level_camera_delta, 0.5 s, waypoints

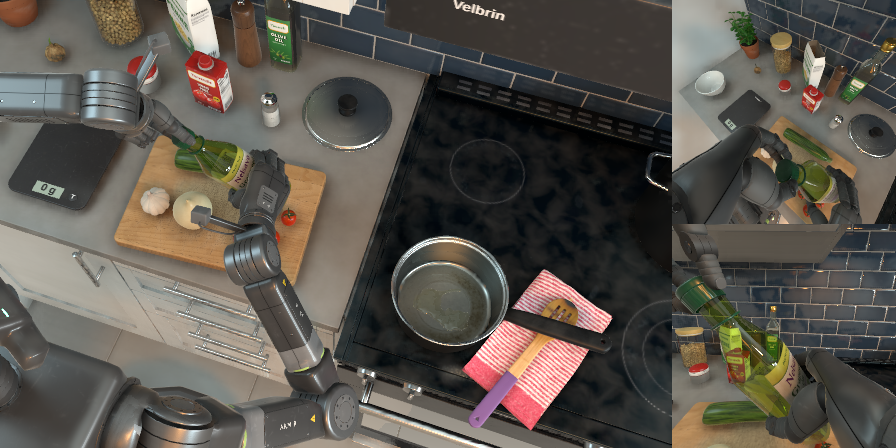R -152 1136 660, -39 70 60, 51 -38 77, 58, tips 15 10 124, 21 82 125, 4 85 125, -12 86 122, -28 86 109. L -237 991 651, 55 83 0, 63 -42 -65, 26, tips 15 -26 124, 24 -67 125, 6 -69 125, -10 -43 56, -22 -42 51. Camera 1290, 1 90 45, 100 -1 0

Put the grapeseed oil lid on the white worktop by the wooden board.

R516491489499500499485t502538491i500482497m500490499r499494500l501497501 L485470496503511501485t501478493i498509498m500512496r500500500l501501500
